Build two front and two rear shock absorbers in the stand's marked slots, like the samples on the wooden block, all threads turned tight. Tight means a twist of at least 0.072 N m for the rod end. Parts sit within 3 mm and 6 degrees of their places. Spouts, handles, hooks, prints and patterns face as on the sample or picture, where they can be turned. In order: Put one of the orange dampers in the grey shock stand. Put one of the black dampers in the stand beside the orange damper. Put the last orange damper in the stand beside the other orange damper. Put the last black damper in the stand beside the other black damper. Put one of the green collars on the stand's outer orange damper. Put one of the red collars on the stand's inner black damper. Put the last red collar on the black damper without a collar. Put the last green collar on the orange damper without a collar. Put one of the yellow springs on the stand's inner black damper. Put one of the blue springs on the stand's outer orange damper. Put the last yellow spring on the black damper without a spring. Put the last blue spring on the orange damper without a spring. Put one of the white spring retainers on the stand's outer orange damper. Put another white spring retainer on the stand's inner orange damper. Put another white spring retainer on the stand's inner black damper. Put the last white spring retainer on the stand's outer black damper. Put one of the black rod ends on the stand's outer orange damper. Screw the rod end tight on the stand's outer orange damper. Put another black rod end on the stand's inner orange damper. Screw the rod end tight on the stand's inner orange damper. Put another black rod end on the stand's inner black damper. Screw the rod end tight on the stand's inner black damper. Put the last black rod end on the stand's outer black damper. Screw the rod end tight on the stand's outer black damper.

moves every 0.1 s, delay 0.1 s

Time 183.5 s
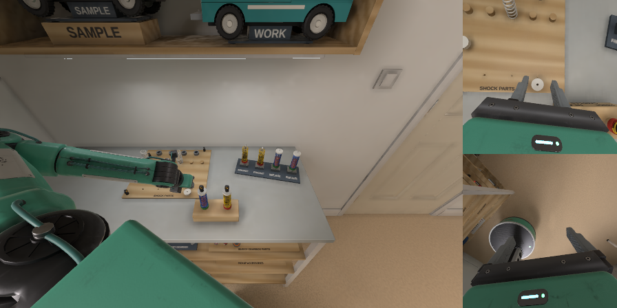C541 R638633252500600499586500449110e645582159 L451653369506587549599500488047e366565321 E531541

L500506499
L500503499
hold
hold
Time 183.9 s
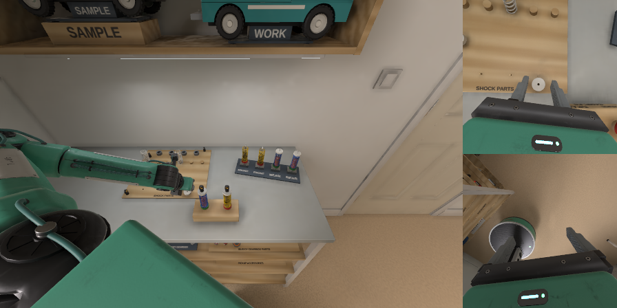C541 R638633252500600500586500449110e645582159 L451655369506587549599500488047e367565322 E531541

hold
hold
hold
L501499499
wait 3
L500506500
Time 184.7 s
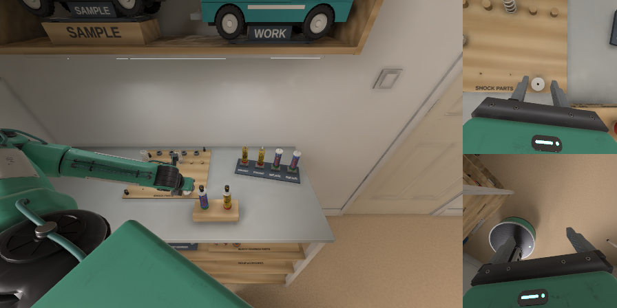C541 R638633252500600500586500449110e645582159 L451655369506587549599500488047e367565322 E531541

L500513501
L500515500
L500513500
L499509499
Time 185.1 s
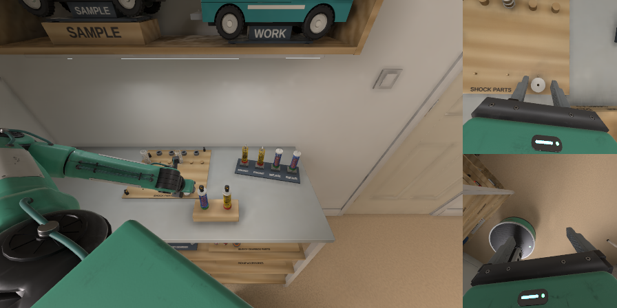C541 R638633252500600499586500449110e645582159 L451660370506587549599500488047e369567324 E531541

L499504499
hold
hold
L500499500500500500460
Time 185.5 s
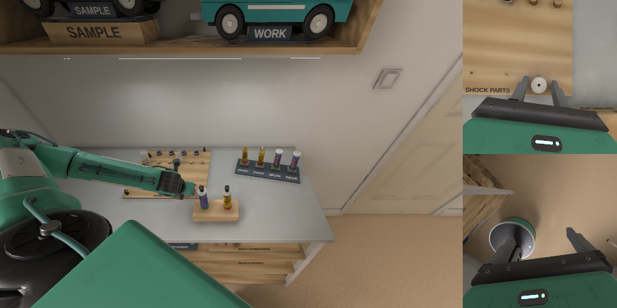C541 R638633252500600500586500449110e645582159 L451662370506587549599500488047e369568325 E531541

L500499500500500500460
L500499499500500500461
hold
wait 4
L500492500
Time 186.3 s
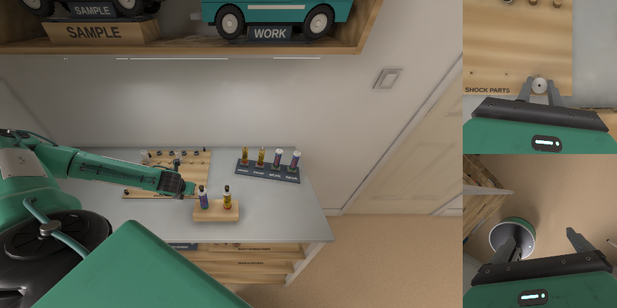C541 R638633252500600500586500449110e645582159 L451662370506587549599500488031e369568325 E531541

L501483500
L505471502
L511464505
L526461512
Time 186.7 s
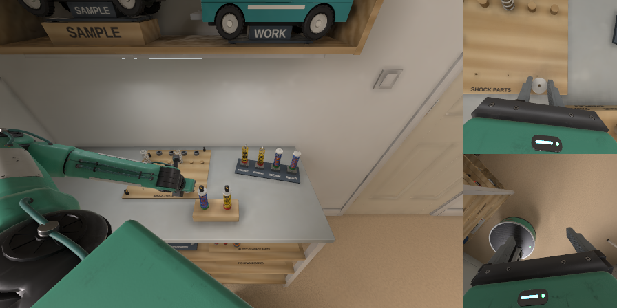C541 R638633252500600500586500449110e645582159 L453654370506587549599500488031e368566323 E531541

L539462518e523502529
L548465523
L551467525
L552470524
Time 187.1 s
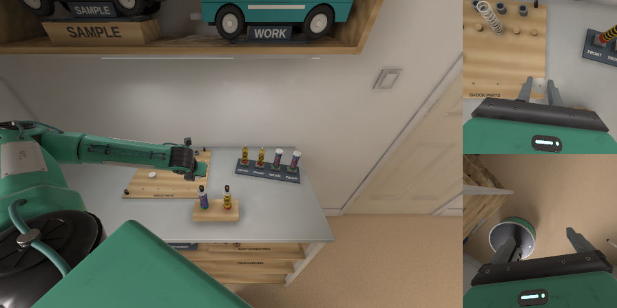C541 R638633252500600499586500449110e645582159 L469638379506587549599500488031e380566337 E531541

L553471524
L554474525
L556478526e552496533
L557483526e556495530
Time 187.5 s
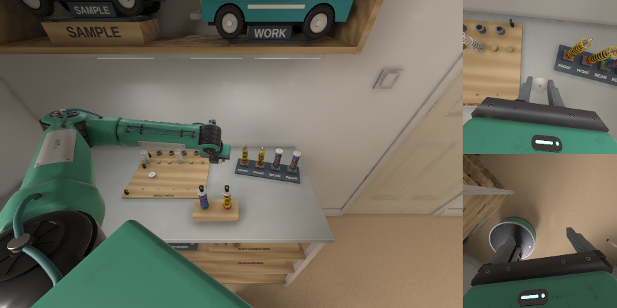C541 R638633252500600500586500449110e645582159 L492627389506587549599500488031e400566352 E531541

L558487527e557497526
L558492527e560500522
L557495526e557502517
L552497524e555501513
